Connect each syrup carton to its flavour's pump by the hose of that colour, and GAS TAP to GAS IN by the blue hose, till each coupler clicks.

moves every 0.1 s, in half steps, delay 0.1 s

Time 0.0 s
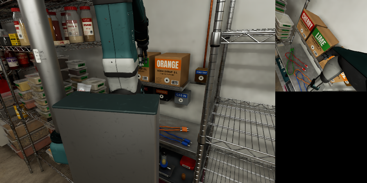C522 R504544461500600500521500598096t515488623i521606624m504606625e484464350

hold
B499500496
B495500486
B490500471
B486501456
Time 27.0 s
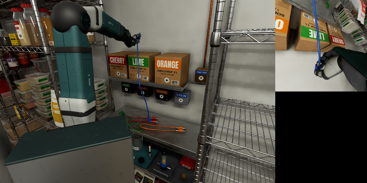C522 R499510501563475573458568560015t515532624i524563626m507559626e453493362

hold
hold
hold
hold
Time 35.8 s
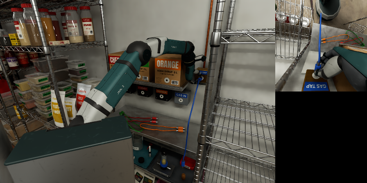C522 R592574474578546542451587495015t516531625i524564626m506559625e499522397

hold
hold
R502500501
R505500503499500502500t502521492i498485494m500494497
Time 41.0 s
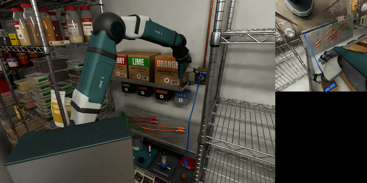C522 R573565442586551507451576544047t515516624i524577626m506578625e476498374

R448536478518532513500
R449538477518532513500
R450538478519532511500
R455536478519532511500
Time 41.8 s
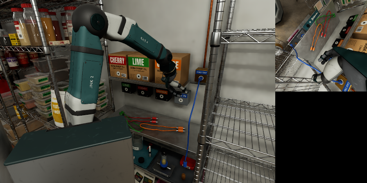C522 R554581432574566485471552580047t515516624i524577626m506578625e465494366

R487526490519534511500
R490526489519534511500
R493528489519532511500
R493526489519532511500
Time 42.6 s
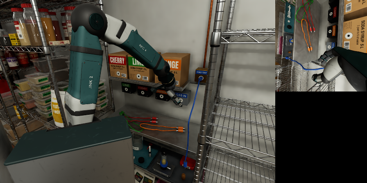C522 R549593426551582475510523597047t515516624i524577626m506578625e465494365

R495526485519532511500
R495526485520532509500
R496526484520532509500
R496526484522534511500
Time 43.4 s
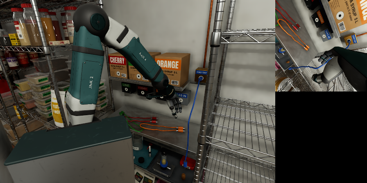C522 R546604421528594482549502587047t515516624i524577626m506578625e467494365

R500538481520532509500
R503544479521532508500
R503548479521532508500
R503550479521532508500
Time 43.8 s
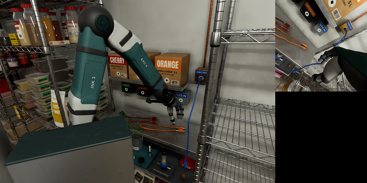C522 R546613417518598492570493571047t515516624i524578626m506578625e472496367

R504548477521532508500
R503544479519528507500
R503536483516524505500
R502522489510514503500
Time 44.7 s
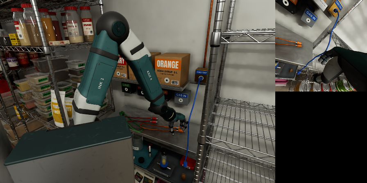C522 R547624412511599506586488549047t515516624i524578626m506578625e480499370

hold
R503500499
hold
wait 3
R500506500
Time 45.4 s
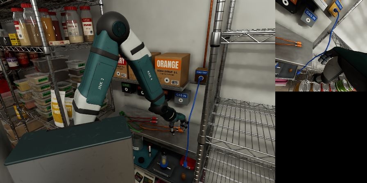C522 R547624412511599506586488549047t515516624i524578626m506578625e481499370

R500516500e500516500
R500526500e497528498
R500536500e497540498
R498546499e503544502
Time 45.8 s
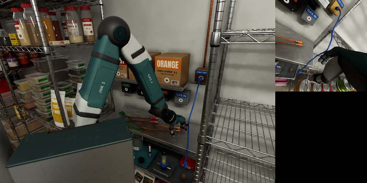C522 R547628412511599506586488549047t515516624i524578626m506578625e481502370

R500554500e509548505
R500552500e507548504
R500546500e502544501
R500544500e500544500
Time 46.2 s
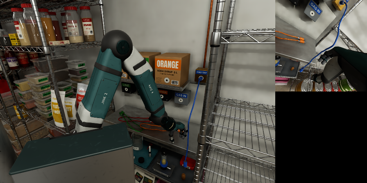C522 R547639412511599506586488549047t515516624i524578626m506578625e482512371

R500542500e500544500
R500540500e498542499
R500542500e500542500
R500542500e498542499
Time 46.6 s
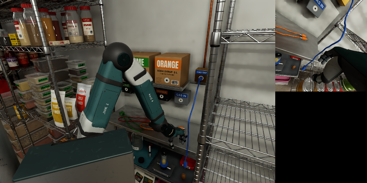C522 R547648412511599506586488549047t515516624i524578626m506578625e482520371

R500542500e498544499
R500542500e498544499
R500544500e500544500
R500544500e500544500
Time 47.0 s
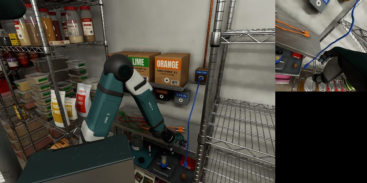C522 R547657412511599506586488549047t515516624i524578626m506578625e482529371

R500544500e500544500
R500542500e498544499
R500544500e498544499
R500544500e500544500
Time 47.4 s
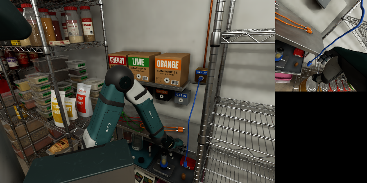C522 R547666412511599506586488549047t515516624i524578626m506578625e482539371

R500542500e498542499
R500534500e491538495
R500522500e490528494
Re493514496
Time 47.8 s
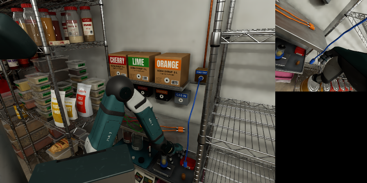C522 R547674412511599506586488549047t515516624i524578626m506578625e481547371

hold
hold
R502508501494490494500t500496500i500505500m500504500
R502514504487480490500t500494500i500506500m500506500
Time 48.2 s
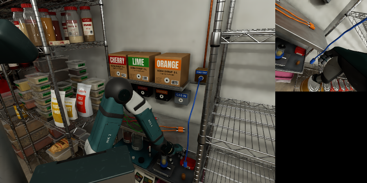C522 R547674412511599506586488550047t515516624i524578626m506578625e480549370

R503516506483474485500
R502516508481472484500
R500518507481470482500
R503520506479470481500
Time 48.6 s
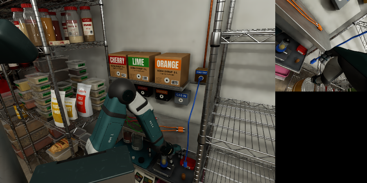C522 R548678413523597495572486568058t515510624i524583626m507584625e484551373

R503520506479472481500
R503518506480472483500
R500518507480472483500
R500520507479472481500
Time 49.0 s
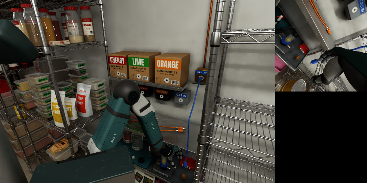C522 R549681414536593488557489582058t515510624i524583626m507584625e487553376

R503520506479472481500
R503520506479472481500
R503520506479472481500
R501520505479472481500
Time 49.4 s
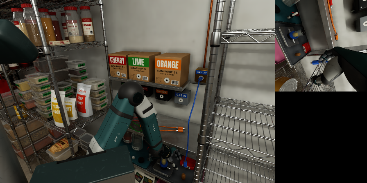C522 R550685415551584483538496592058t515510624i524583626m507584625e490556379

R502520504480474479500
R502520504480474479500
R505524508477474480500
R511526513479474481500t500502500
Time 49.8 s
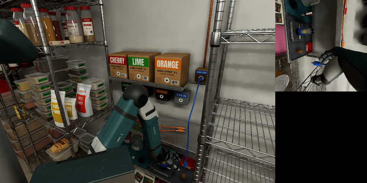C522 R552688416566573482520506598058t515510624i524583626m507584625e494560383

R530534527486482485500t500507500i500498500m500498500
R549540538t500506500i500496500m500495500
R556532531t500505500i500495500
R549518515500504500500i500495500m500495500
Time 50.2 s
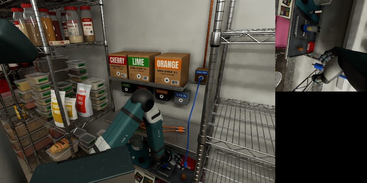C522 R561696422574565483511513598049t515516624i524580626m506580625e503570390

R530506504t500503500i500498500m500499500
Rt500509499i500496499m500496499
Rt500502500i500498500m500498500
Rt500507499i500495499m500495499
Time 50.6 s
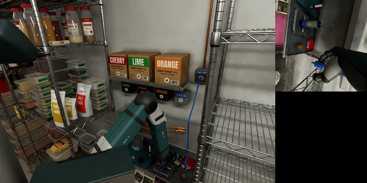C522 R565697423573565482512513598039t515522624i524576625m506576625e504571390

Rt500502500i500496500m500496500
Rt500503500i500495500m500496500
Rt500502501m500496501
Ri500496500m500496500
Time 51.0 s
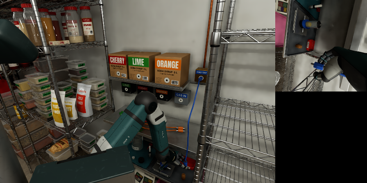C522 R565697423574565482512513598033t516524624i524571625m506572625e504571390

Rt500503500i500496500m500495500
Rt499505500i500496500m500495500
Ri500496500m500495500
Rt500504500i500496500m500495500
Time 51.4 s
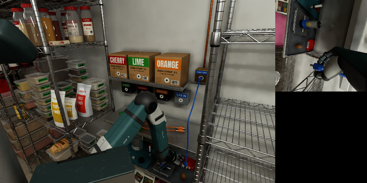C522 R565697423573565482512513598022t515528624i524566625m506566625e504571390

Rt500504500i500496500m500495500
Rt500504500i500496500m500495500
Rt500499500i500495500m500501500
Rt500504499i500499500m500498499
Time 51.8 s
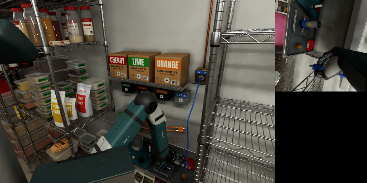C522 R565697423573565482512513598018t515529625i524562626m506563626e504571390

Rt501511497i499497499m500495498
Rt502518495i499495498m499492497
Rt502518494i499493497m499491496
Rt502518494i499492497
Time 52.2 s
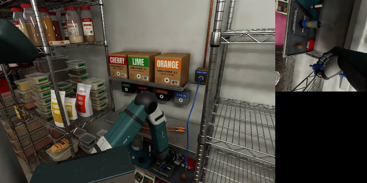C522 R565697423573565482512513598016t515532624i524563625m506562625e504571390

Ri498491497
Rt501516495m500491497
hold
hold
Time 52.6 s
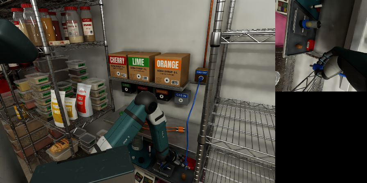C522 R565697423573565482512513598015t515532624i523563625m506562625e504571390

hold
hold
R499500502
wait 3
R485488470503502490500t501520493i499490497m500490495
R474476443508504479500m500489495
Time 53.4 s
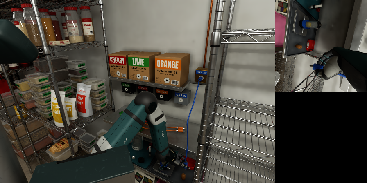C522 R564697423573565482512513598015t515532624i523562625m506562625e504571390

R473468447515504471500
R483464469518504469500
R491460488521502468500t502521493
R493456496522500467500
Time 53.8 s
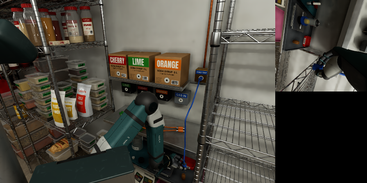C522 R560689414584552486516500599015t515532624i524562625m507562625e506571388

R496452502525500466500
R497448505526500469500
R495442509527500470500
R494438510527498470500
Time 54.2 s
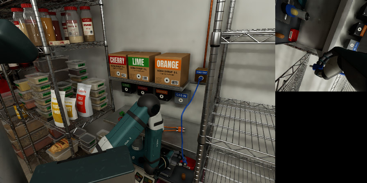C522 R559680415593536493515482597015t515532624i524562625m507562625e507574389

R492436514529498471500
R492432518530496473500
R490426529530492476500
R492424542531490479500
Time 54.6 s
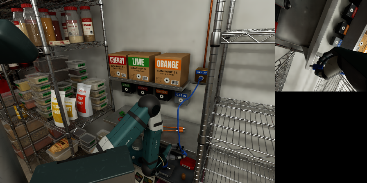C522 R558667418598519500507461592015t515532624i524562625m507562625e507575391

R498424559529486482500
R502428575527484486500
R501430584525482489500
R499432588525480489500t503521493
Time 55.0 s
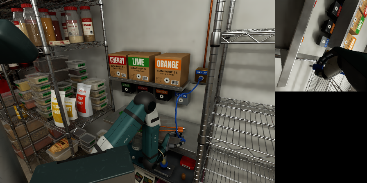C522 R558651429599506511494443582015t515532624i524562625m507562625e503572393

R498432590527480490500
R498434590527480490500
R496434589528480489500
R497436591529480487500
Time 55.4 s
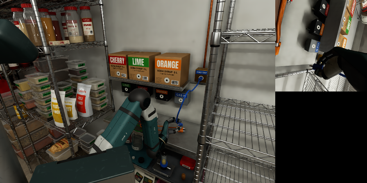C522 R558637447597496525480430568015t515532624i524562625m507562625e497570396

R505444594527482486500
R513452596527484486500
R518462595524486486500
R521472587522488487500
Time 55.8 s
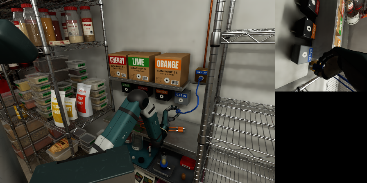C522 R560624466592481534465421550015t515532624i524562625m507562625e496574403

R519482570515492490500
R518492552509496493500
R510498529504498498500
hold
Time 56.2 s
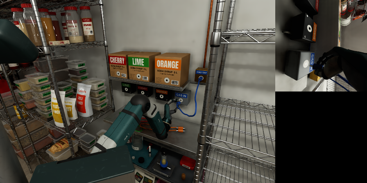C522 R564619482588470537456418538015t515532624i524562625m507562625e499584410

hold
hold
hold
R503500502
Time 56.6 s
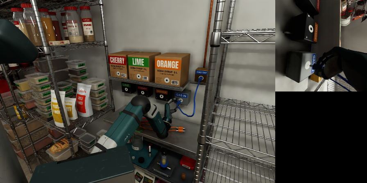C522 R564619482588470537456418537015t515532624i524562625m507562625e499584410

R506500506
R508500507
R505500508
R505500508
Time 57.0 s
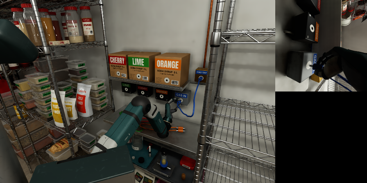C522 R566619483588470537456418537015t515532624i524562625m507562625e499584410

R505500508
R505500508
R505498508
R504500509
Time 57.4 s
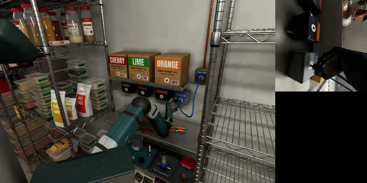C522 R567619485588470537456418537015t515532624i524562625m507562625e499585410

R498500499
hold
R501500498
hold
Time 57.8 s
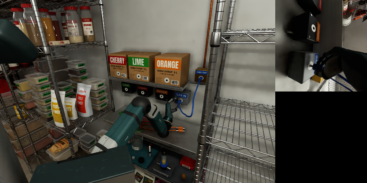C522 R566619485588470537456418537015t515532624i524562625m507562625e499585410

hold
hold
R501498503t504523491i498490496
R501498505501500498500m499489495
R501500505t504524491
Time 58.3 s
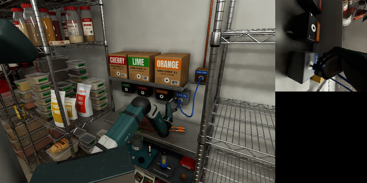C522 R566619485588470537456418537015t515532624i524562625m507562625e499585410

R503504506i498489497
R502506508
R503506511498500499500
R503506511
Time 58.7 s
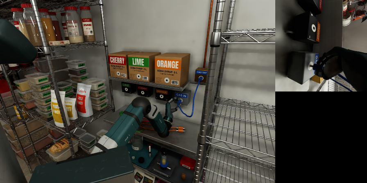C522 R566619485588469537456418537014t514532624i524562625m507561625e499586411

hold
hold
hold
hold
R502500504
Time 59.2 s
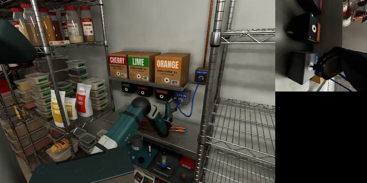C522 R566619486588469537455419537014t514532624i524561625m507561625e499587411

R502498501
R502498501
hold
R501500503500500500500
hold
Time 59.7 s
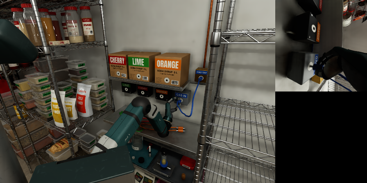C522 R566619485588469537456419537014t514532624i524561625m507561625e499586411

Rt506524491
R501504503
R501508503
R500506504
R496502507
